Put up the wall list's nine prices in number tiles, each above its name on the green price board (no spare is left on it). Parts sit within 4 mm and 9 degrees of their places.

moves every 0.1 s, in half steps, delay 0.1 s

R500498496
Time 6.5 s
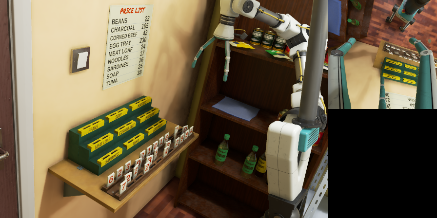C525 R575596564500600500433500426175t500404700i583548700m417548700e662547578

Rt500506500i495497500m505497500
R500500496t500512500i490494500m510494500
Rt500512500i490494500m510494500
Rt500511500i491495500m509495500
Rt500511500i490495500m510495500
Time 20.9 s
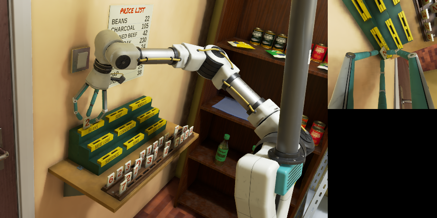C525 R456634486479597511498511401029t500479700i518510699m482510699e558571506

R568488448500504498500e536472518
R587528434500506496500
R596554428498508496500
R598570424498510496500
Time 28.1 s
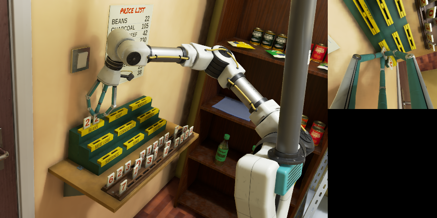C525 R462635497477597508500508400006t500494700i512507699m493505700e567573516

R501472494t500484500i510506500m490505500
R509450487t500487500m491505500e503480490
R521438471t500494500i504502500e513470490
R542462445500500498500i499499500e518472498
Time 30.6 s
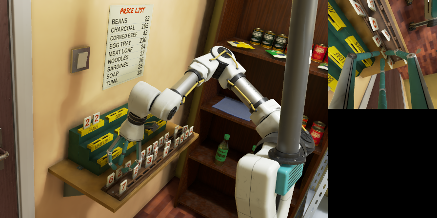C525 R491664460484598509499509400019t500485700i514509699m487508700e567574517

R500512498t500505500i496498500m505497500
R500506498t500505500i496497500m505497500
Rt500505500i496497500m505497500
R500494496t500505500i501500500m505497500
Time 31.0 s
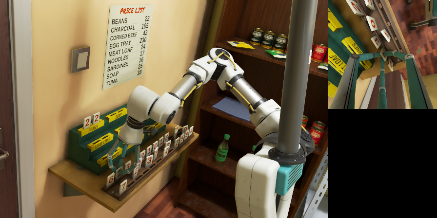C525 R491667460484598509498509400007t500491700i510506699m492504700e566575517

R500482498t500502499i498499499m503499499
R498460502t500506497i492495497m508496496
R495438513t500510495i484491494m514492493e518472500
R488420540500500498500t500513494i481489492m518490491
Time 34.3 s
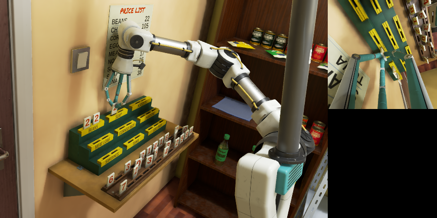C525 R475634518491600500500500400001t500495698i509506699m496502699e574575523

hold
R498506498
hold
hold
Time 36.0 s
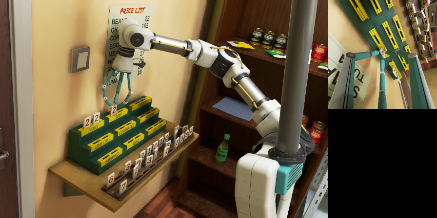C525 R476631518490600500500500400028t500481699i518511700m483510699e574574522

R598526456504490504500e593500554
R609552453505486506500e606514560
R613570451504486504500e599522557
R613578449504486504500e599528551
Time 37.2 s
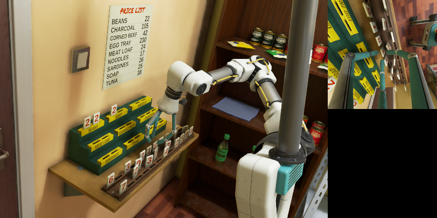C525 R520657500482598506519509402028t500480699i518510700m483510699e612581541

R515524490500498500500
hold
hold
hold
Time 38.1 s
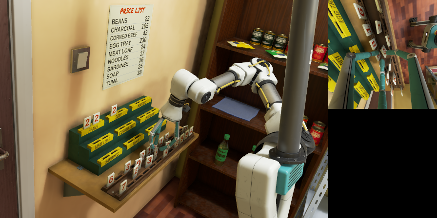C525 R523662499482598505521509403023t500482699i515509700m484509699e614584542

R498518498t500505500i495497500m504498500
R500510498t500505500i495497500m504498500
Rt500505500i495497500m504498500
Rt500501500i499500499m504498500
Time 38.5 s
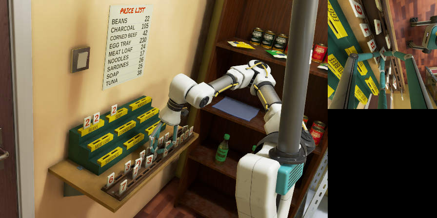C525 R523667499482598505521509403011t500489699i510505700m489506699e614586542

R500494498t500499500i500500499m504497500
R500484498m505497500
R500462498m505497500
R498438498t500501500m502499499
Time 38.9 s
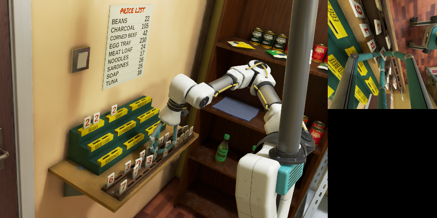C525 R523666499482598505521509403009t500489700i510505700m492504700e614586542

R492412503500502500500t500507498i492496497m508496496e507458487
R479396510500504498500t500512496i485493494m514493493
R455392527500510496500t500513495i482491492m517491492
R432398542497512494500
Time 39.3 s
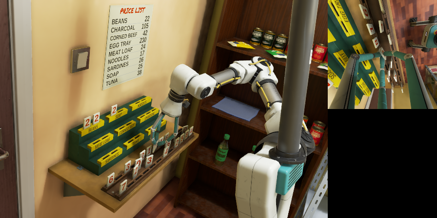C525 R521654500482598505520509402002t500493698i509505699m495502698e614579540

R410414559497516492500e435466475
R397428568497516492500e420474473
R390436575497516492500e408478468
R386442576499516494500e399486465
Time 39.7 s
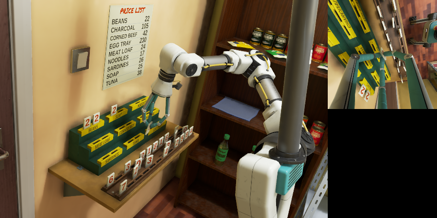C525 R510642508486599505514507401002t500494698i509504699m496502698e606575537

R388446575499518494500e399488459
R390448575499518494500
R401456568499516494500
R414468558500512496500
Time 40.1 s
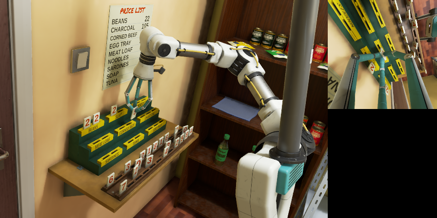C525 R493634519491599504505505400002t500494698i509504699m496502698e590572531

R440488541500508498500
R463502524
R483508512
hold
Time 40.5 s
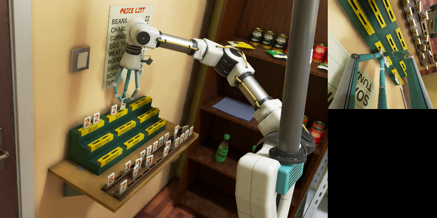C525 R482631527493600503500503400002t500494698i509504699m496502698e579573525

hold
R500498496
hold
hold
R500500496500502500500
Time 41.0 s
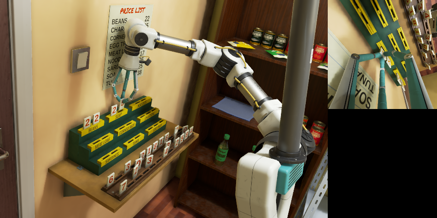C525 R481632528493600504500504400002t500494698i509504699m496502698e578574525

R498504496500504500500
R498512496
R498518496
R498518498
R498516500e496510502
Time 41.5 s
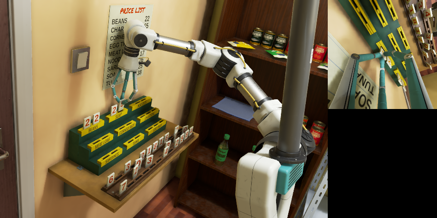C525 R481633528493600504498504400002t500494698i509504699m496502698e578575525

R498512500e494508501
R498506498e494504499
Re494504499
hold
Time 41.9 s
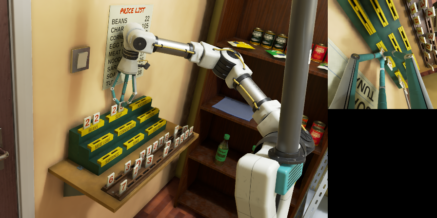C525 R480636528493600504498504400002t500494698i509504699m495502698e577575526

hold
hold
Rt500509496i483491493m515492493
R500500496t500504498i489495496m508496496
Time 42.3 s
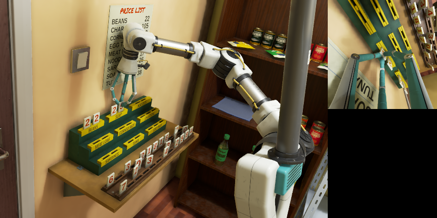C525 R480636528493600504498504400002t500494698i509504699m495502698e577575525

R500502498t500494500i500501499m496503499
Rt500487502i508505501m488508501
Rt500487502i509506501m487509502
R502496498
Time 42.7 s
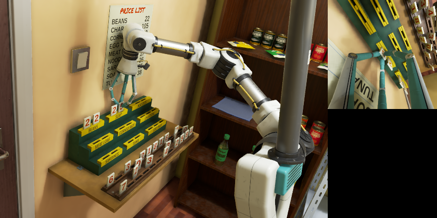C525 R480636528493600504498504400018t500483699i514507699m488507699e577575526

R502484496t500498500i502502500m497502500
R502470496
R503442494
R513428486
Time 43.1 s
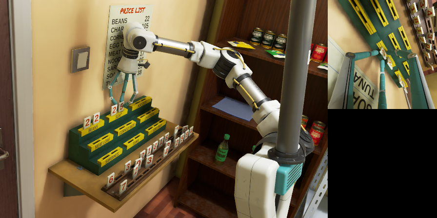C525 R480634528493600504498504400029t500479700i518510699m482510699e577575525

R537446468500498502500
R566486446502498504500
R587534432503498506500e594494546
R598570422505498507500e600506551
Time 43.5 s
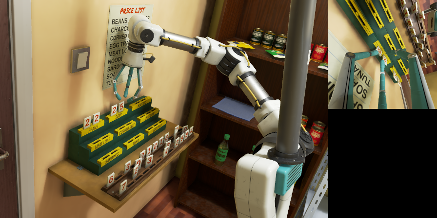C525 R486628524491600505499504400029t500479700i518510699m482510699e581572526

R597590420e594514546
R599602418503496506500e586528544
R596606421503496506500e575534540
R596602421503496506500e569536536
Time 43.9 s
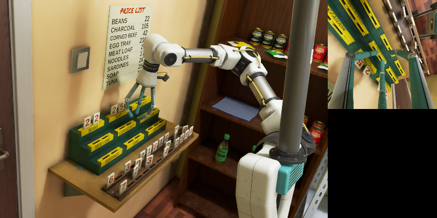C525 R500641513488599507500507400029t500479700i518510699m482510699e596573533

R588592425503496506500e560534531
R575582435502498504500e543532523
R553568454e528526517
R533550470500498502500
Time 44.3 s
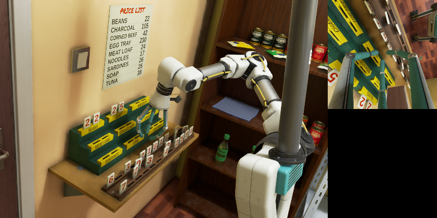C525 R514657502484598509501509400029t500479700i518510699m482510699e606578538

R516530484
R507514491
R504506496500500500500
hold
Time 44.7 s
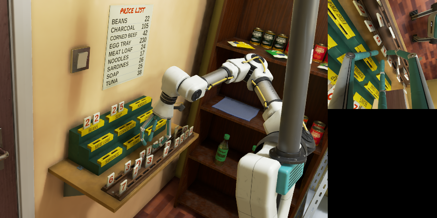C525 R516661500483598509502509400029t500479700i518510699m482510699e607580539

hold
hold
R496514496500504500500t500503500i498498500m502499500
R491528495500506500500t500505500i496497500m504498500
R491534495t500505500
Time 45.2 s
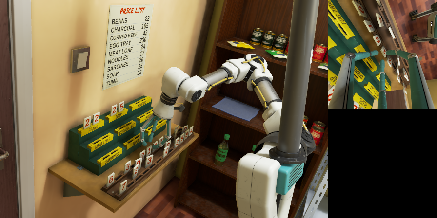C525 R516661500483598509501509400027t500480700i517510699m482510699e607580539

R494530497t500505500i496498500m504498500
R498518498t500505500i496498500m503498500
R500512498t500505500i496498500m503498500
Rt500505500i496498500m503498500
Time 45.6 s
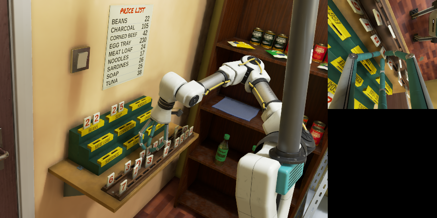C525 R515666500484598509499509400015t500487700i512507699m487507699e605582540

Rt500505500i496498500m504498500
R500492496t500505500i501500500
R500482498t500506500i501500500m504498501
R498462502t500501499m504498500
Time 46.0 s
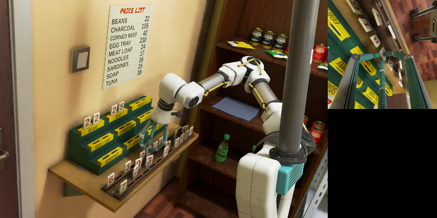C525 R515667500484598509499509400007t500492700i510506700m491505699e605583540

R495440511m504497500
R488422534500500498500t500504499i496497499m503498499
R479414561500500496500t500511497i490494496m509495496e513472494
R470414590497500494500t500515495i484490493m515492493e509476493
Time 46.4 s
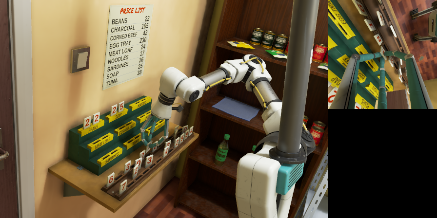C525 R514658503484598509499509400004t500494700i511507700m495503700e606579539

R464420609497500494500t500515494i482489492m517490492e502486496
R461426619497500494500m516490492e495490494
R460430625497500494500e481492494
R458430626497500494500
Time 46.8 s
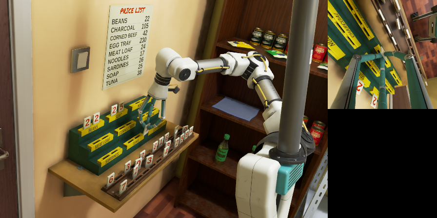C525 R509648517487599507499507400001t500496699i509507699m496503699e607577538

R460430625497500494500
R460432625497500494500
R462436623497500494500
R465444613e437496479
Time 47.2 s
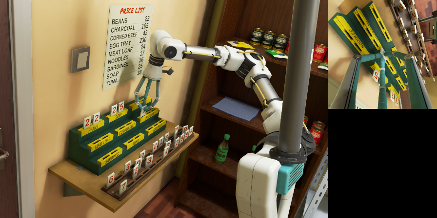C525 R502637538491599505499505400001t500496699i509507699m496503699e600576536

R469454596500500496500e439494477
R478478569e454500483
R487494542
R494504519
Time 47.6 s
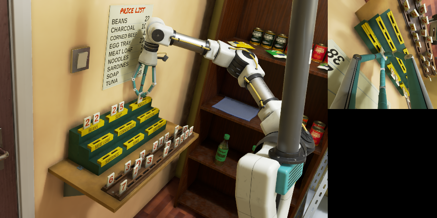C525 R497631553493600503500503400001t500496699i509507699m496503699e592575533

hold
hold
hold
hold
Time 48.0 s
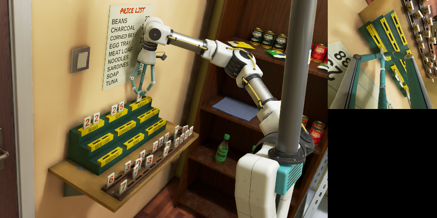C525 R497632555493600504500504400001t500496699i509507699m496503699e592575533

R500498502494500505500
R498498504487500508500
R499502506487500508500
R498506502
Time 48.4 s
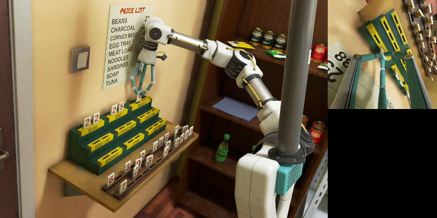C525 R497632555491600501500500400001t500496699i509507699m496503699e592576533

R500510498
R500514496
R500516498
R498516500
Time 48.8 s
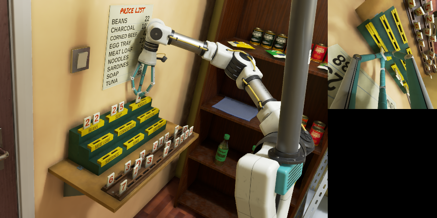C525 R496634555489599498500498400001t500496699i509507699m496503699e593578534

hold
R498506498
hold
hold
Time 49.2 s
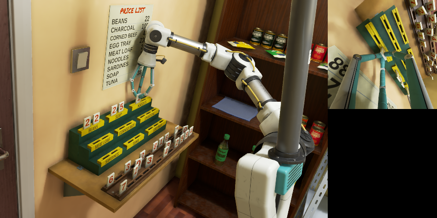C525 R496636556489599498500498400001t500496699i509507699m496503699e593579535

R500498496
hold
hold
hold
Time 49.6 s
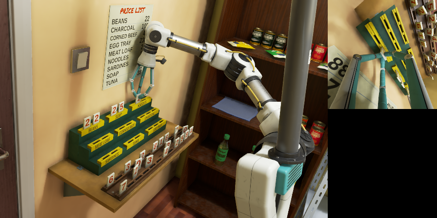C525 R496636556489599498500498400001t500496699i509507699m496503699e592579535

Rt500507497i491494496m508495496
R500500496t500499500i500500501m500500501
Ri501500500m499500500
R502502498t500499500i501501500m499501500
R502500498t500498500i501501499m499501499
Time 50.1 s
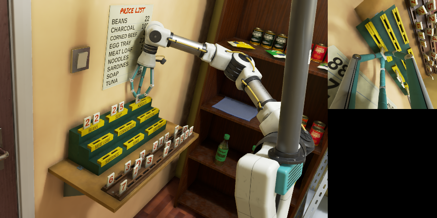C525 R496636556489599498500498400004t500495699i511508700m494504700e592579535

R502496498t500498500i502501500m498501500
R500486496t500490500i507503500m492504500
R502474496t500487500i509504500m489506500
R507452495i506502500
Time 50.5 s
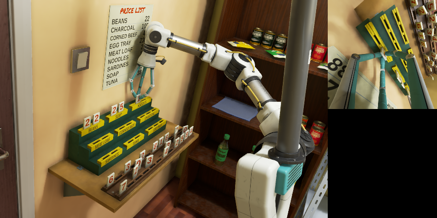C525 R496636556489599498500498400012t500490699i514509700m491506699e592579535

R520440496i501500500e509476493
R549452492502500502500i498499500
R583480488504500504500i498499500
R611518485506500503500
